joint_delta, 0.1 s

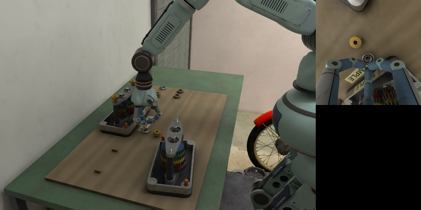R joints -14 53 84 -2 37 2, 547 145 812, 0 1 -100, 97 23 1, 5, tips 0 -16 133, 7 4 133, -8 4 133. Torso joints 303. Base. Camera 197 990 1353, 30 -84 -45, -94 -33 -1

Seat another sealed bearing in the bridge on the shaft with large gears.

R500500500500500500495t500505500i497498499m504498499 B500500500
